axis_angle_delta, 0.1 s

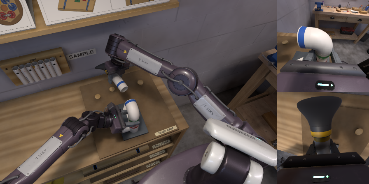R 627 41 161, -3 21 -98, 21 -96 -21, 41. L 404 27 142, -4 -90 -44, -100 5 0, 49. Base. Camera 51 187 921, 51 -25 -83, -39 -92 3

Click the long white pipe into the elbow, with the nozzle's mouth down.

right position: -1.6 -1.1 0.7; rotation: -0.62 0.30 -0.72 9.6; gripper: 3.1
left position: 0.0 -0.1 0.0; rotation: -0.51 -0.83 -0.21 0.4; gripper: 3.9
base: 0.0 0.0 0.0
